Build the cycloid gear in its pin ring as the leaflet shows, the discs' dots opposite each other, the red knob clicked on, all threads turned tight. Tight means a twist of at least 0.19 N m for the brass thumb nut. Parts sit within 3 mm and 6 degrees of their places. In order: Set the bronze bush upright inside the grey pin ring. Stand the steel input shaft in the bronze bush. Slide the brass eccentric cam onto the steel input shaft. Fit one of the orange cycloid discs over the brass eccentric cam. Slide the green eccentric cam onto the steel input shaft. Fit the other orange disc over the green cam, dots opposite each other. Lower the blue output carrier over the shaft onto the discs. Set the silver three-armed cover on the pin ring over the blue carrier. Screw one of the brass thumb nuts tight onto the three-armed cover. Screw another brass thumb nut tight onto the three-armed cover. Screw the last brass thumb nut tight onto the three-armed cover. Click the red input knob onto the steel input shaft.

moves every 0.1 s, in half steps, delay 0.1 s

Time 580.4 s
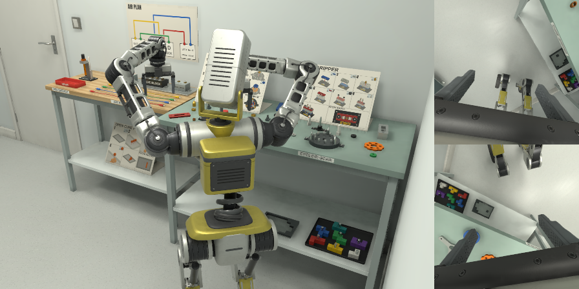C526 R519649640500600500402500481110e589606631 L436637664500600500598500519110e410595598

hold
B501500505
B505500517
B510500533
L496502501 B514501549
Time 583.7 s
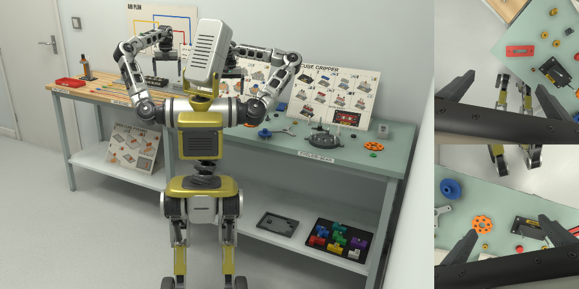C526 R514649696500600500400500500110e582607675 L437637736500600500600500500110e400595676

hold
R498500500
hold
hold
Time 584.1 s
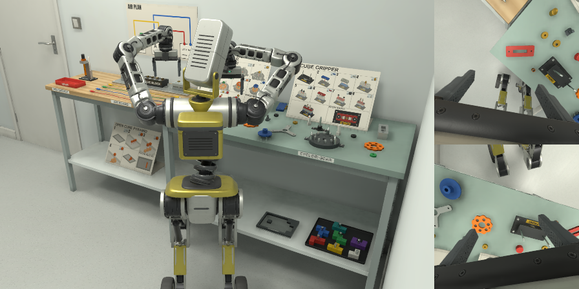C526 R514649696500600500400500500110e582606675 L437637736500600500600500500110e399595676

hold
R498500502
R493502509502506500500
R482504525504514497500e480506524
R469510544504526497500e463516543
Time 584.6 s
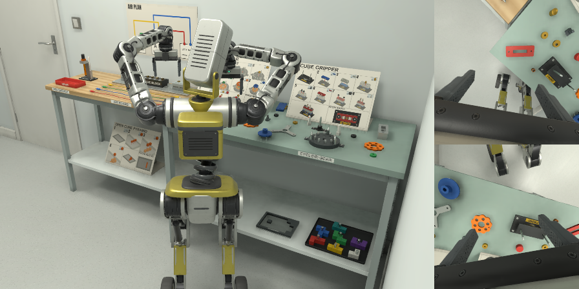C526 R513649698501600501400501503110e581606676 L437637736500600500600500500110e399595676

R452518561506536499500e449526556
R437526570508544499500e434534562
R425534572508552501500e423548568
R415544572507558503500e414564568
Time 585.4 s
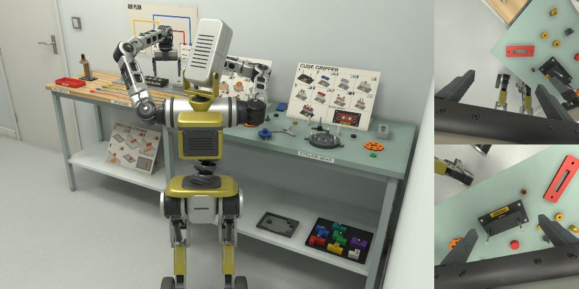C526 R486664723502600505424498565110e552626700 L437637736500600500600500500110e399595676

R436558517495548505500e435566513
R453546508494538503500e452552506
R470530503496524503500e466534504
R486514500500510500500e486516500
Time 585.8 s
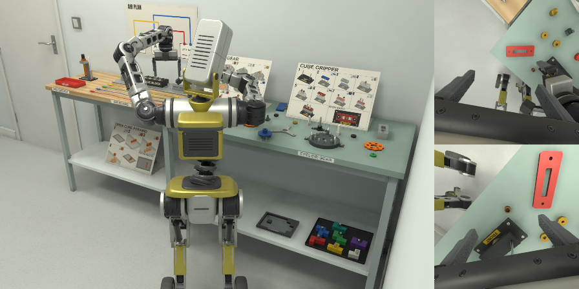C526 R471677727500600500454500589110e537640704 L437637736500600500600500500110e400595676

hold
R500500500
hold
R500500500500500502460
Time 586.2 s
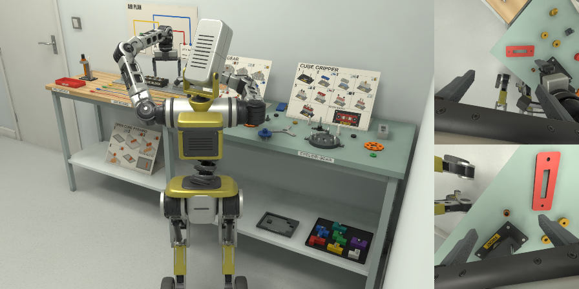C526 R470678728500600500456500590110e535642704 L437637736500600500600500500110e399595676

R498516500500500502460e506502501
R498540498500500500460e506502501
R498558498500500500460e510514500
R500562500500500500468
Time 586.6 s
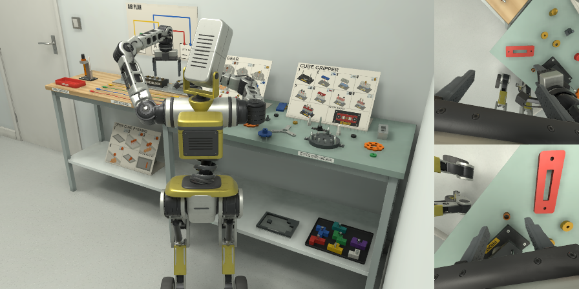C526 R470683727500600500456500590049e536643704 L437637736500600500600500500110e399595676

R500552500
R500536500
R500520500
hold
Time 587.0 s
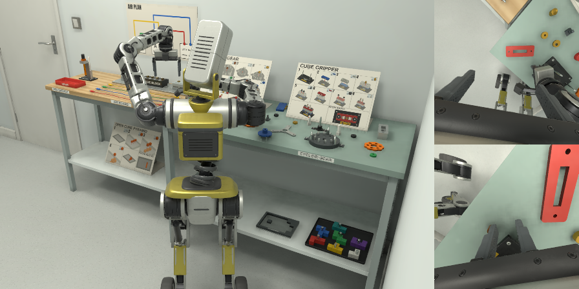C526 R470692727500600500456500590032e538647704 L437637736500600500600500500110e400596676

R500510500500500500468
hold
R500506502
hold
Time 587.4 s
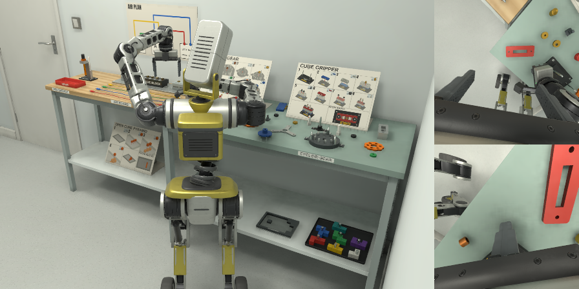C526 R470694727500600500456500590000e538648704 L437637736500600500600500500110e400596676

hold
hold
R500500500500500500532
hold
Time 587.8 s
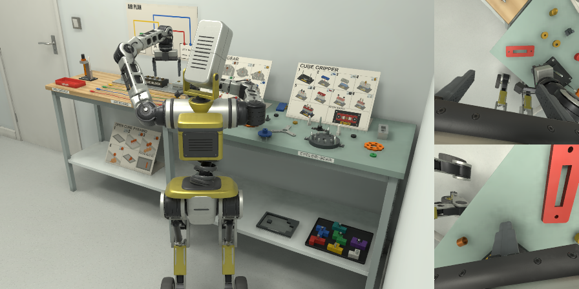C526 R470694727500600500456500590000e538648704 L437637736500600500600500500110e400596676

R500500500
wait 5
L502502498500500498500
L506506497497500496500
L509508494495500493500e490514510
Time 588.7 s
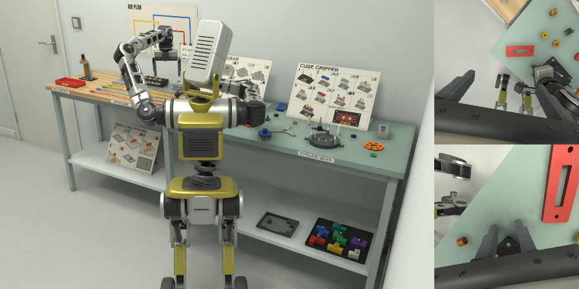C526 R470693727500600500456500590032e538648704 L437637736500600500600500500110e400596676

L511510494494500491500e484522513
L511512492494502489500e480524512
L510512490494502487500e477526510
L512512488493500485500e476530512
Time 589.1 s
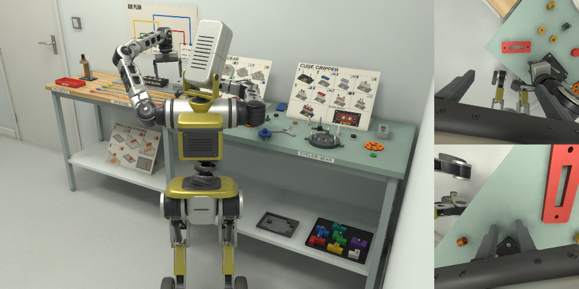C526 R470694727500600500456500590032e538648704 L439640735507600496600493500110e397600678

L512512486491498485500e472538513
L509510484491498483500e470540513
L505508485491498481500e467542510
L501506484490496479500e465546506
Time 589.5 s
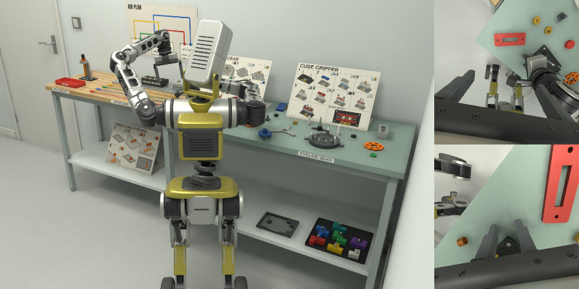C526 R470693727500600500456500590032e538648704 L442642732518598490598482501110e391607681

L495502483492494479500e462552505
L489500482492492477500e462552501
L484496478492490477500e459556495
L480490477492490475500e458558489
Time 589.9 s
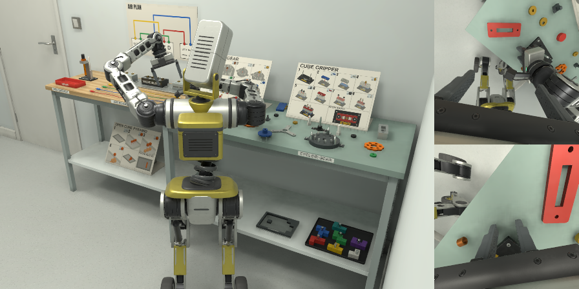C526 R470694727500600500456500590032e538648704 L441642728531594486595470505110e383617682

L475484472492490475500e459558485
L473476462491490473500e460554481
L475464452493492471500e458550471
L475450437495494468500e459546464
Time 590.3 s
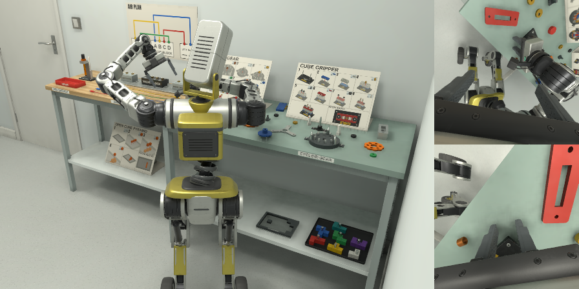C526 R470694727500600500456500590032e538648704 L436639722551584483586451516110e374629679

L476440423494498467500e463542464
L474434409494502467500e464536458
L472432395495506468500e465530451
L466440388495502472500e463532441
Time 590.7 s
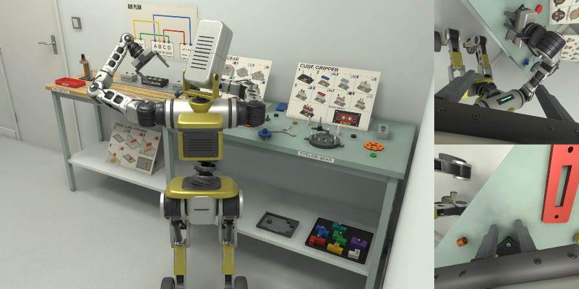C526 R470693727500600500456500590032e538648704 L430627706570569481572433520110e366638670

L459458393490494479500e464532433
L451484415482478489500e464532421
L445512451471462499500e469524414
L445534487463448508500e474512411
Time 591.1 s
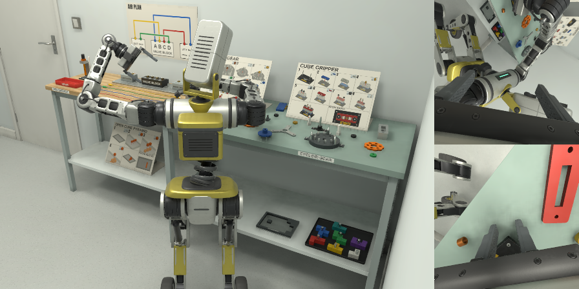C526 R470694727500600500456500590032e538648704 L421618685581557483559425530110e357645656

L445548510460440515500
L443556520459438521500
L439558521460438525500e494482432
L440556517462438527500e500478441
